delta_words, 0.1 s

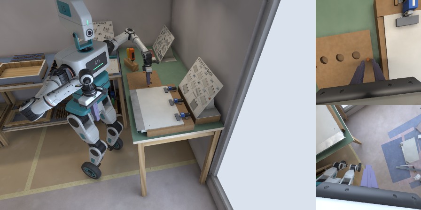R -324 748 786, 0 100 0, -42 0 -91, 0. L -77 979 1493, 0 100 0, 21 0 -98, 28. Base. Camera 1028, 1 64 77, 100 -1 0

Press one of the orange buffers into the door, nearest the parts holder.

R right 0 L right 0 open 1 B500500500
